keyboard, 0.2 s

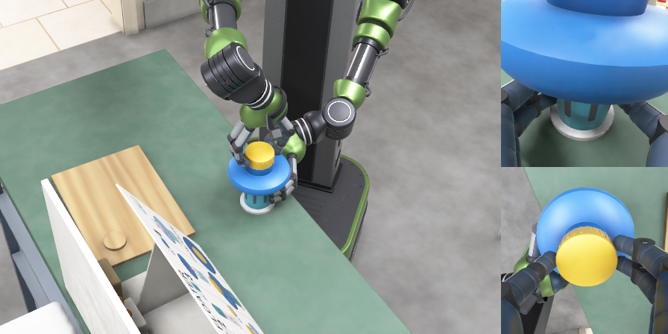R 48 1103 1114, -1 100 0, -93 -1 -37, 53, tips 0 -34 146, 12 35 147, -12 37 147. L 49 1211 1121, -47 23 -85, -88 0 48, 49, tips 0 34 145, 12 -32 146, -12 -32 146. Base. Camera 2145, 2 72 70, 100 -3 0

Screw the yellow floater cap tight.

R> a1 e25 x17 thumb 0 7 -2 index 0 -6 -1 middle 0 -6 -1 L> x15
